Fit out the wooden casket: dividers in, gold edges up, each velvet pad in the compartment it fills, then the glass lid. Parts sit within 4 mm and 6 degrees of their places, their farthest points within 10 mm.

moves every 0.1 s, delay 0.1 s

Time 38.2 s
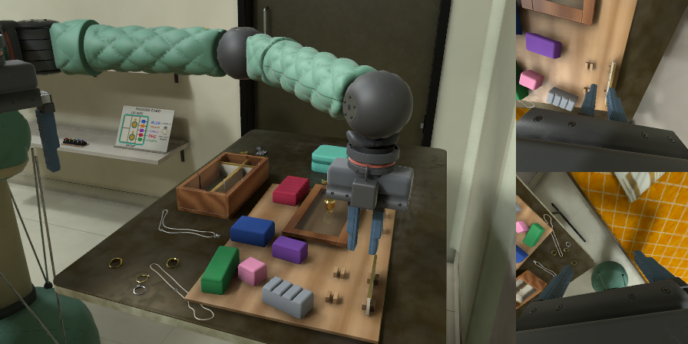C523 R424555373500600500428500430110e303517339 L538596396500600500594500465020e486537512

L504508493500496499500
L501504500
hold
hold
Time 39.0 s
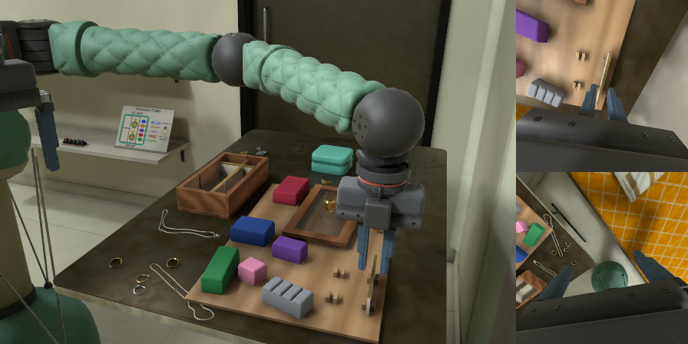C523 R424555373500600500428500430110e303517339 L539601393500600500595500468020e485540509

L499511501
L498510501
L498508500
hold
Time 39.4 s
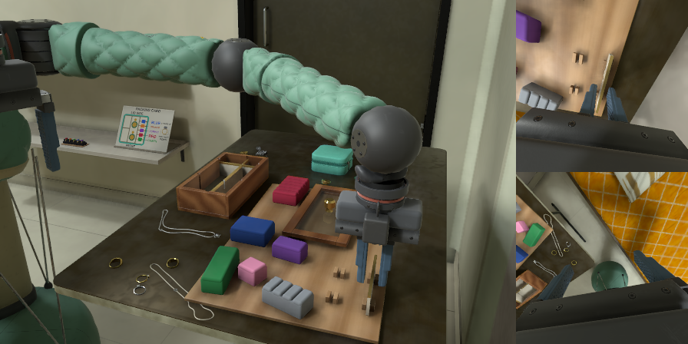C523 R424555374500600500428500430110e303517339 L539605393500600500595500468020e485542509

hold
L499497501500500500480
L499498501
hold
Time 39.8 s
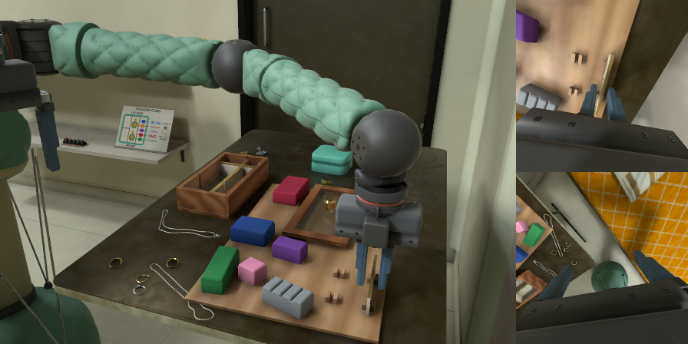C523 R424555374500600500428500430110e303517339 L539606393500600500595500468012e485543509

hold
hold
hold
L498489500
L498478501e496494488
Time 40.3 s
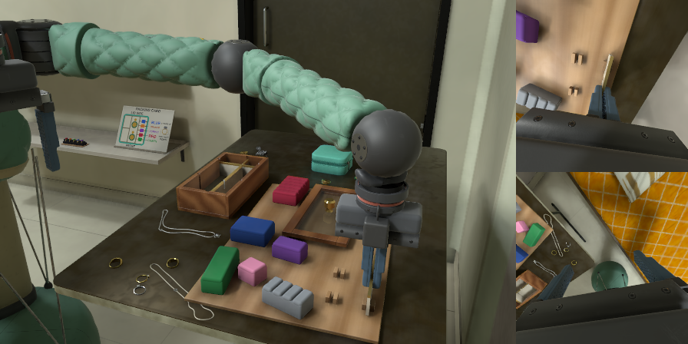C523 R424555374500600500428500430110e303517339 L539606393500600500595500468003e485543509

L495465505500502500500e498487496
L491460512500506500500e502486505
L483465523500511500500e506490520
L476475532500516500500e509495532
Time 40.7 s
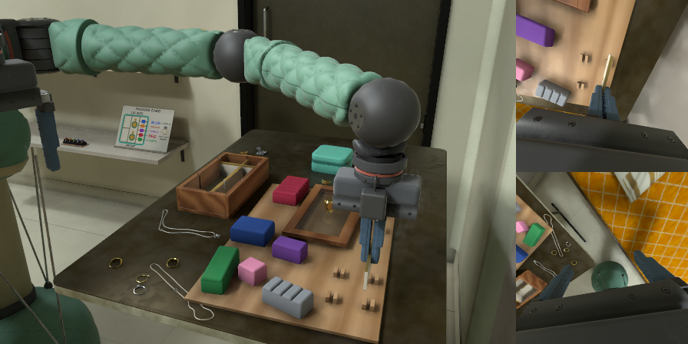C523 R424555374500600500428500430110e303516339 L538594395500600500594500465003e486536513

L472487537500519500500e509499538
L472494538500520501500e507501538
L471499539501520501500
L471498539501520501500
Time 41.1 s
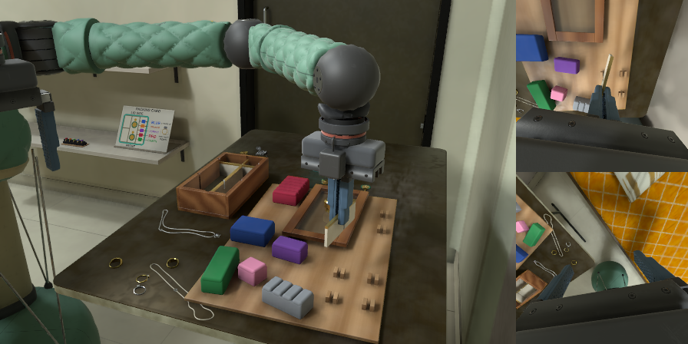C523 R424555374500600500428500430110e303517339 L527588410501600500581499442003e491533533

L471498538501520501500
L471498538500520501500
L470499538500520501500e500502536
L470499539501520501500
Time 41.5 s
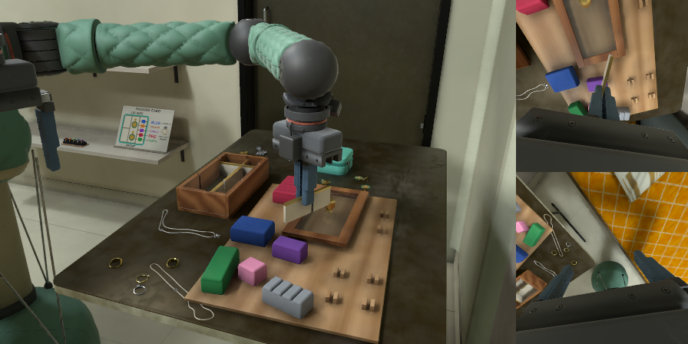C523 R424555374500600500428500430110e303517339 L514588428501600499558499419003e492534556

L471499539501520500500
L471499537500520500500
L471499538500520501500
L471499539501520501500e495500533
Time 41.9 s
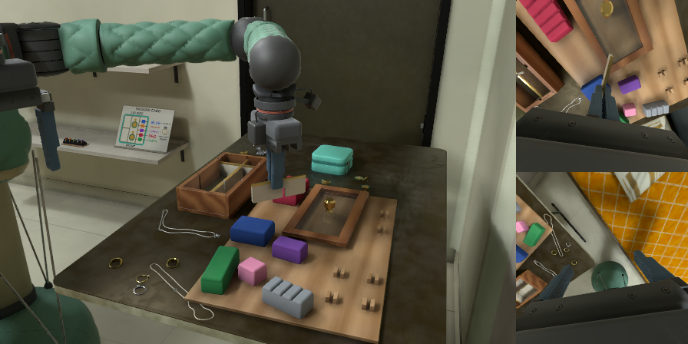C523 R424555374500600500428500430110e303518339 L504588443501600500535499406003e491535569

L471499538501520500500
L471498537500520500500
L471499538500520501500
L472499538501519501500
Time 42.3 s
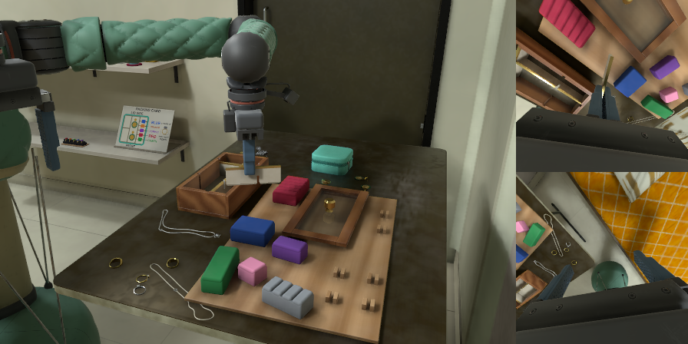C523 R424555374500600500428500430110e303517339 L492588459501600500506499400003e488535586

L471500537501519500500
L472501537500519500500e489502529
L475504533500517501500e489502526
L478507529501515501500e491503522
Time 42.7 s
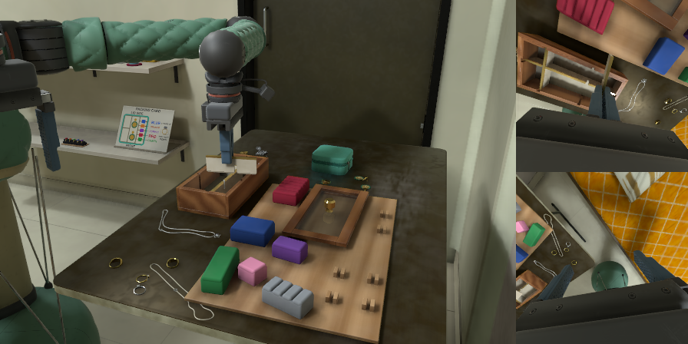C523 R424555374500600500428500430110e303517339 L481588475501600500478500402003e484536602

L485510518501510500500e495505511
L493508507500504500500e499503503
L497505501
L499501500
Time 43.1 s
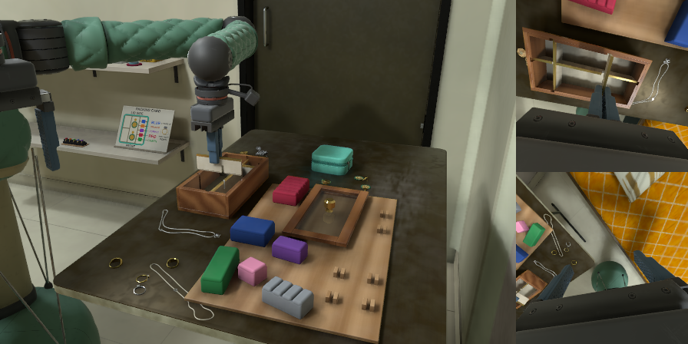C523 R424555374500600500428500430110e303517339 L474593484500600500463500407003e480537610

hold
hold
hold
L498500500
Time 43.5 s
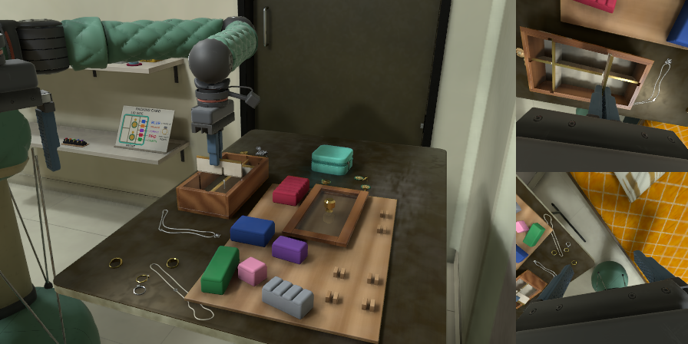C523 R424555374500600500428500430110e303517339 L475593484500600500463500407003e480537610

L499501501
L499503501
L499503500
L498504500
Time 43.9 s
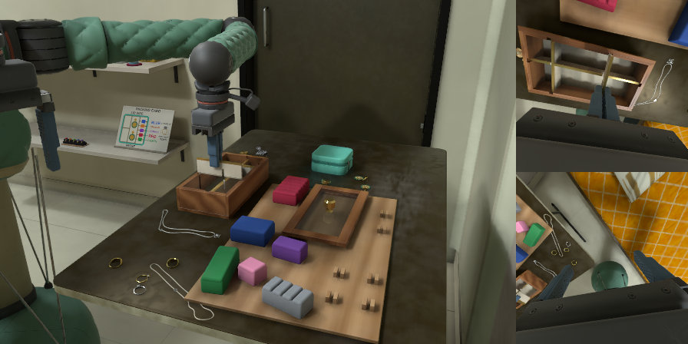C523 R424555374500600500428500430110e303517339 L475595484500600500463500407003e480538610

L499504500
L499504500
L499503500
L499503500
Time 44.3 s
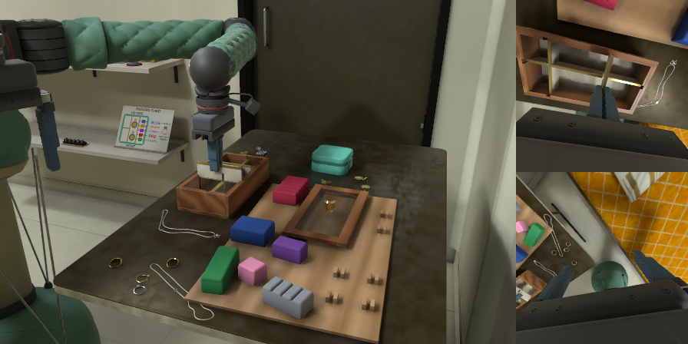C523 R424555374500600500428500430110e303517339 L475597484500600500463500407003e480538610

L499504500
L498504500
L498504500
L499504500
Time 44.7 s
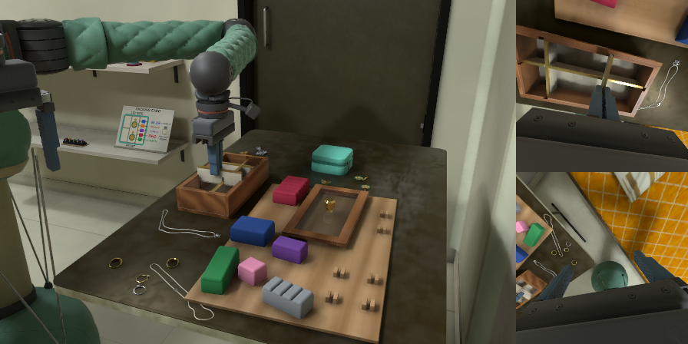C523 R424555374500600500428500430110e303517339 L474599484500600500463500407003e480539610

L499504500
L499503500
L499503500
L499503500
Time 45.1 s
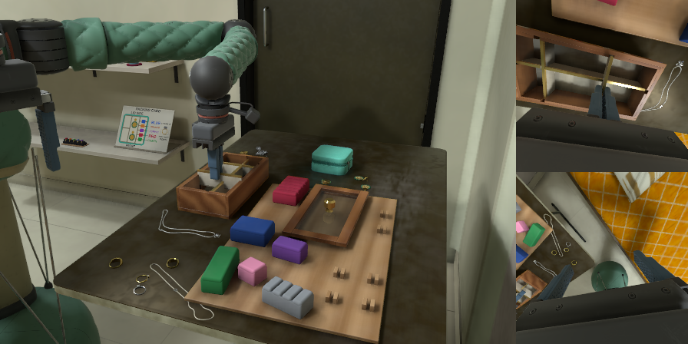C523 R424555374500600500428500430110e303517339 L475602484500600500463500407003e480540610

L499504500
L499504500
L499504500
L499504500
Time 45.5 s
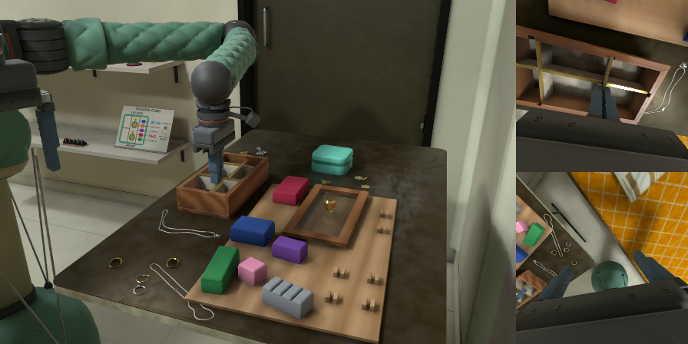C523 R424555374500600500428500430110e303517339 L475604484500600500463500407003e480540610

L498503500
L498501500
hold
hold
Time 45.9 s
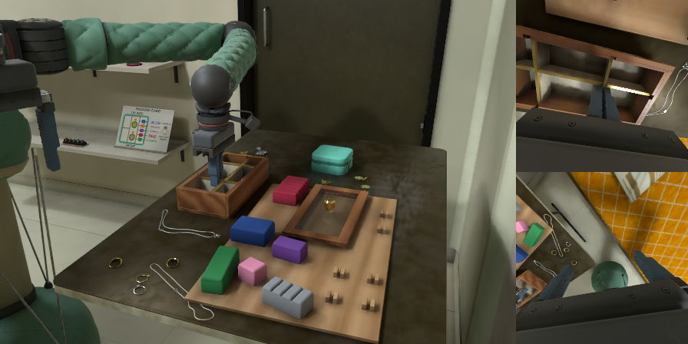C523 R424555374500600500428500430110e303517339 L474606484500600500463500407003e480541610

hold
L499498500500500500513
L499497500
L499490500
L499481499500500499530
L501474491500501500500
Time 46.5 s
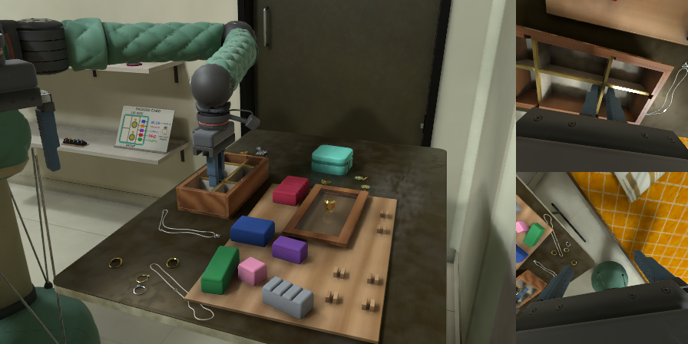C523 R424555374500600500428500430110e303517339 L475603484500600500463500407026e480540610

L504473480500503500500e511492476
L508479465500505500500e517493460
L511488455500506500500e518497450
L513494449500506500500e518500444
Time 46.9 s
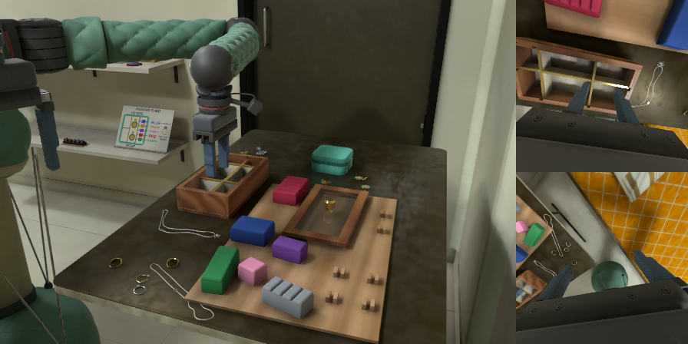C523 R424555374500600500428500430110e303517339 L477594473500600500459500409046e486537596

L513496448500506499500e516500444
L512498448500507499500e514502443
L512498448500507500500e511503443
L513498448500507500500e509503443
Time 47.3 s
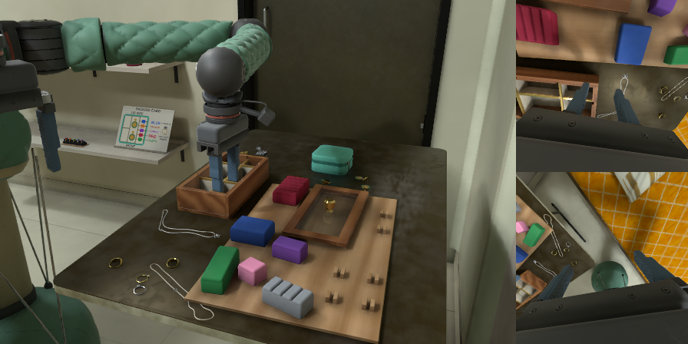C523 R424555374500600500428500430110e303517339 L482594454500600500451500413046e490537580

L513499448499506499500e506502444
L513499449499506499500e504502445
L513499449500507499500e502503444
L513500448500507499500e500504443
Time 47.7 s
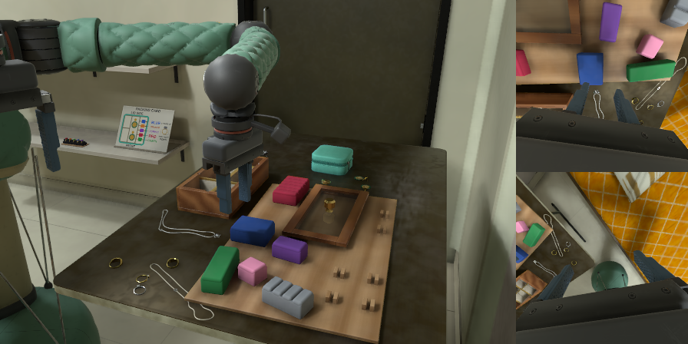C523 R424555374500600500428500430110e303517339 L488594431500600500443500418046e492537558

L512503449499506500500e498505444
L510508458499505500500e496506452
L508512469499504499500
L504512482
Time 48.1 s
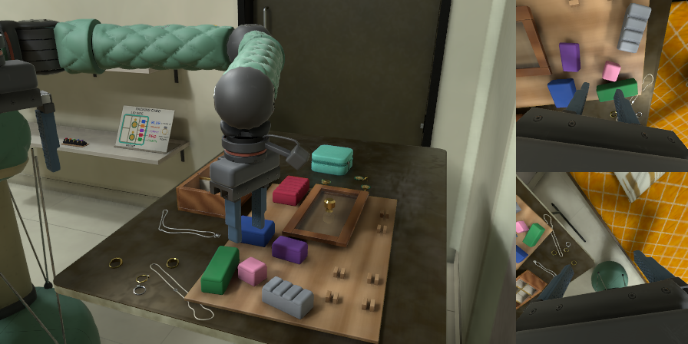C523 R424555373500600500428500430110e303517339 L494596411499600500436500423046e491537537

L501510494500501499500
hold
hold
hold
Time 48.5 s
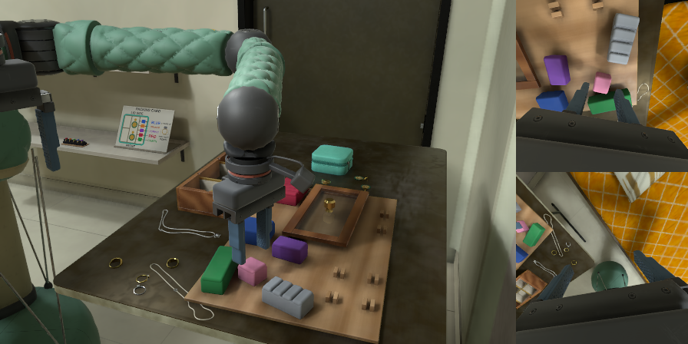C523 R424555374500600500428500430110e303517339 L495601406500600501434501425046e491539532

L499505500
L499511500
L499513500
L499510501
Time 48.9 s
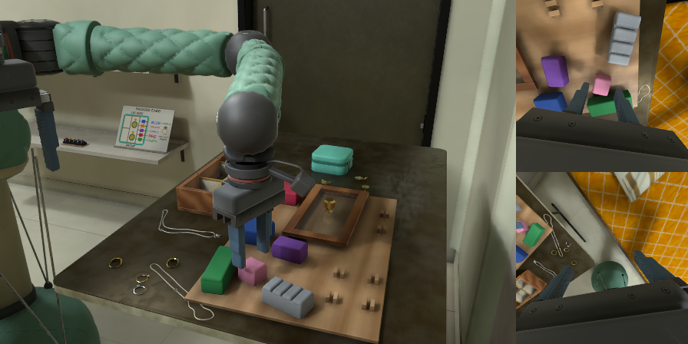C523 R424555373500600500428500430110e303517339 L495603406501600500434501425046e491541532

L499505501
hold
L499498500500500500477
hold
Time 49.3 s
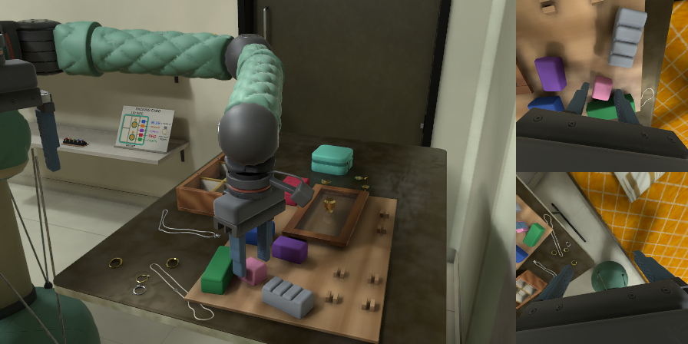C523 R424555374500600500428500430110e303517339 L495606406500600500434501425046e491542532

hold
hold
hold
hold
L499489500
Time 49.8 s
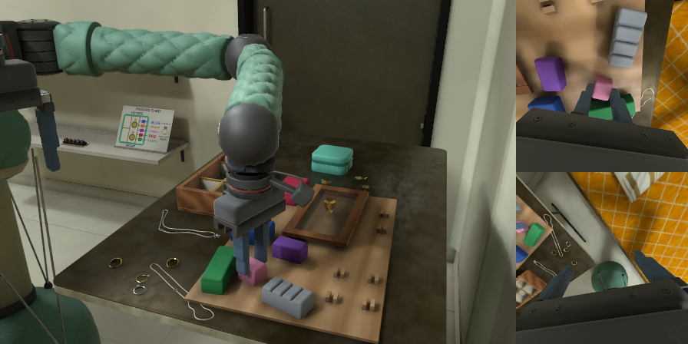C523 R424555374500600500428500430110e303517339 L495606406500600500434500425031e491542532

L499479501
L498468502e500488496
L498463507500499500500
L498465521500498500500
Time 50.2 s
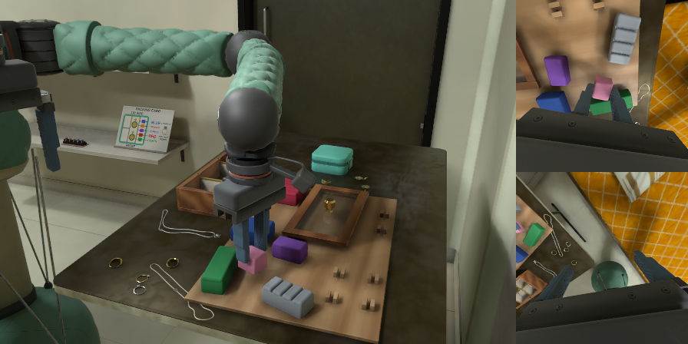C523 R424555374500600500428500430110e303517339 L495599406500600500434500425031e491539533

L498474537500497500500
L499485548500495500500
L499493554500495501500e502501545
L498498556500495501500e500502547
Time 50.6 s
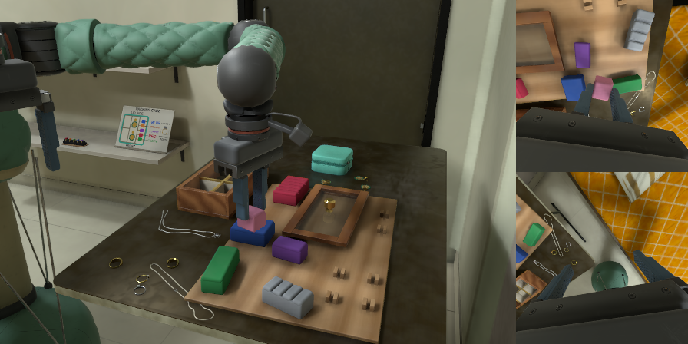C523 R424555374500600500428500430110e303517339 L495588423501600500439500421031e492535553

L498498556500495500500e497502548
L498500556501494500500e496504548
L499498554501494500500
L498497555501495500500
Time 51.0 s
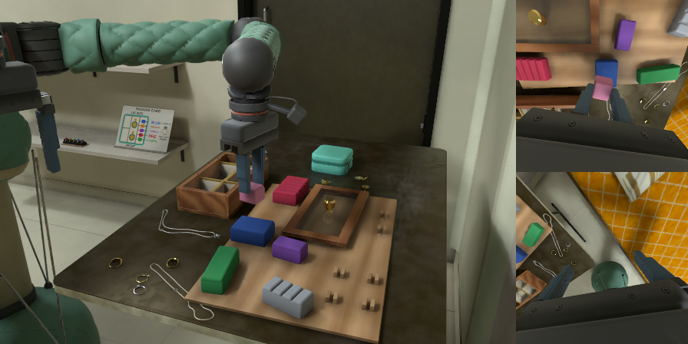C523 R424555373500600500428500430110e303516339 L495588446500600500445500417031e491534576

L497500557500495500500
L498497556500495501500
L498498557500494501500
L498498555501494500500
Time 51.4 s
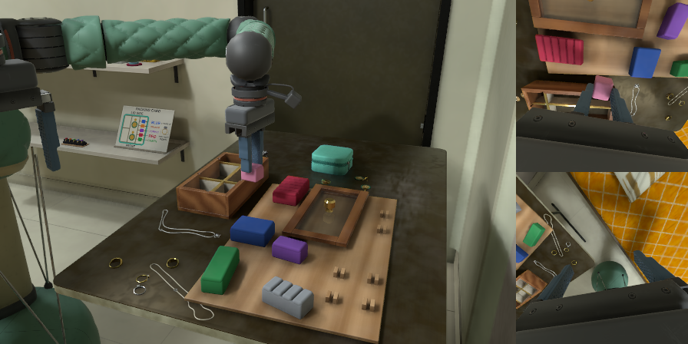C523 R424555374500600500428500430110e303516339 L495588468500600499451500413031e486536594

L498498555501495500500
L498499554500495500500
L499501555500495500500
L499504548500495500500
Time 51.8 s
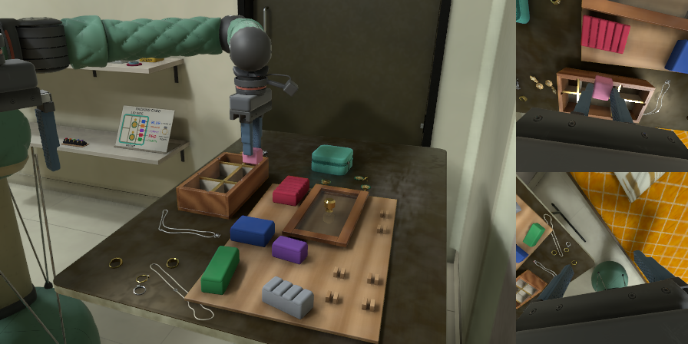C523 R424555374500600500428500430110e303516339 L495588494500600499459500409031e474537622

L498508539501496500500
L498510524
L499509510
L499505502
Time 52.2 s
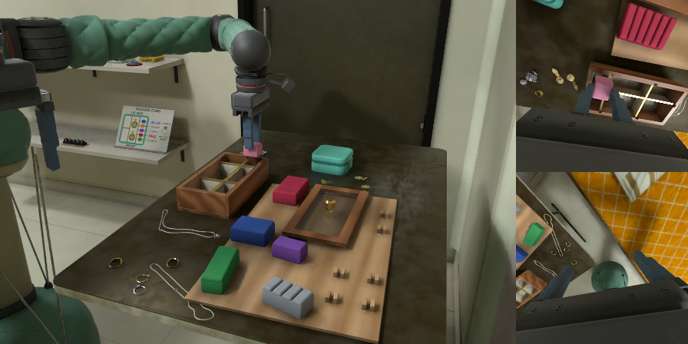C523 R424555374500600500428500430110e303517339 L494592508500600500463500407031e468537632

hold
L499498500
hold
hold
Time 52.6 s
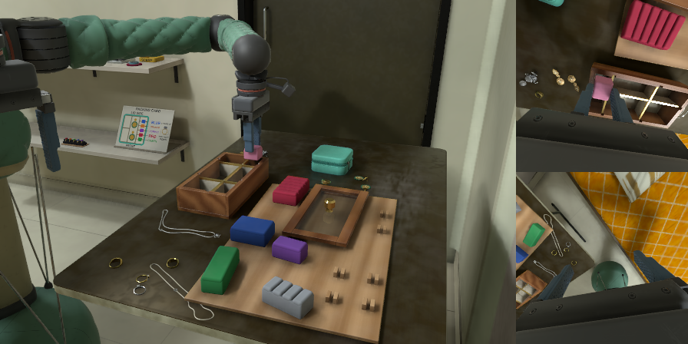C523 R424555374500600500428500430110e303517339 L494593509500600500463501407031e467537632

L499499500
L498501500
L498502501
L499503501
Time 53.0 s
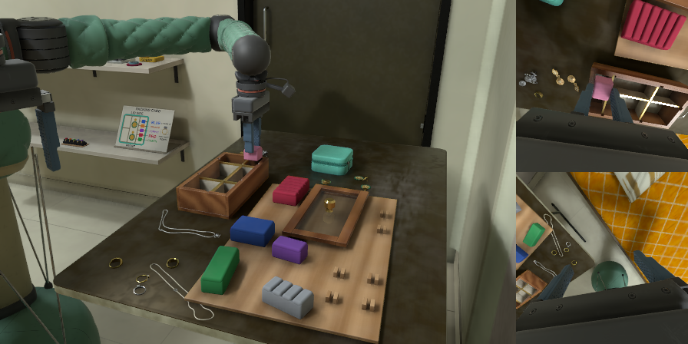C523 R424555374500600500428500430110e303517339 L494594509500600500463501407031e467537632

L499504500
L499504500
L499503500
L499503500
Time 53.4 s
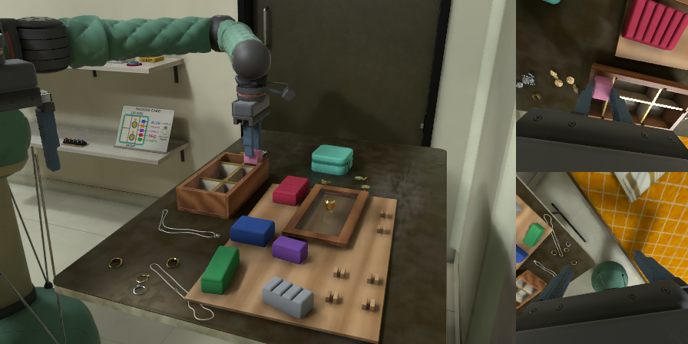C523 R424555374500600500428500430110e303517339 L494597509500600500463501407031e467538632

L498504500
L498504500500500500508
L499503500
L499503500500500500510
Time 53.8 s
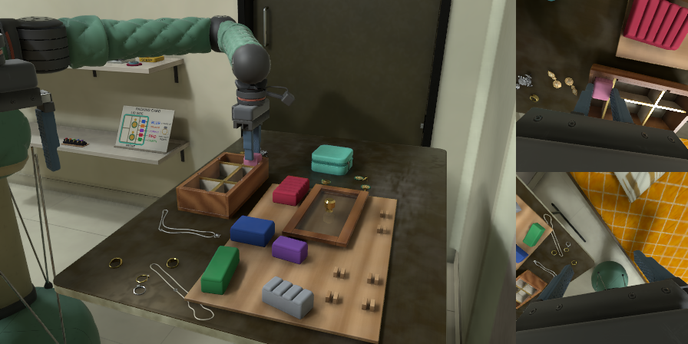C523 R424555374500600500428500430110e303517339 L494599509500600500463500407032e467538632

L499502500500500500508
hold
hold
hold
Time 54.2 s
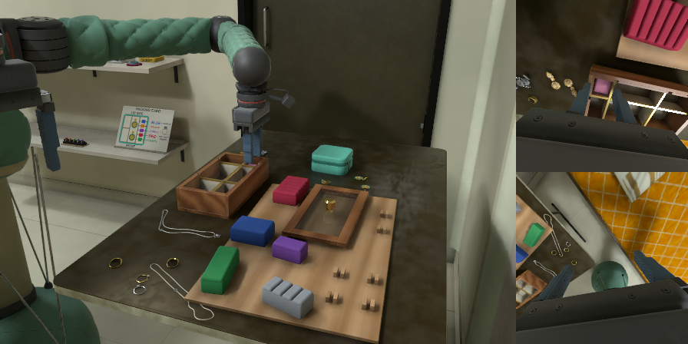C523 R424555374500600500428500430110e303517339 L494600509500600500463500407040e467538632

hold
hold
L500491498500500500540
L503485495500500500540
L511484485499500500540
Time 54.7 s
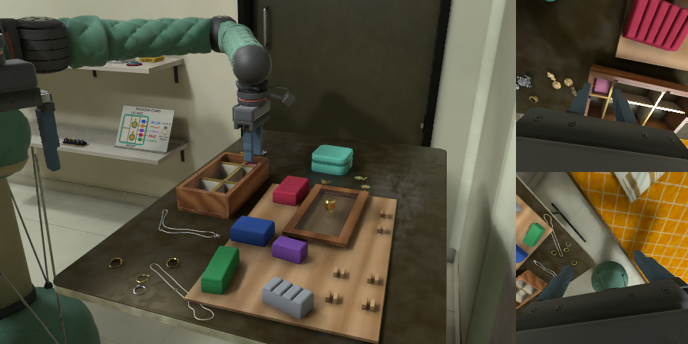C523 R424555374500600500428500430110e303517339 L495598508500600500463500407051e468538632

L519486475500501500540
L526490467500501500529
L528495464500501499500
L529500464500501499500e523502458
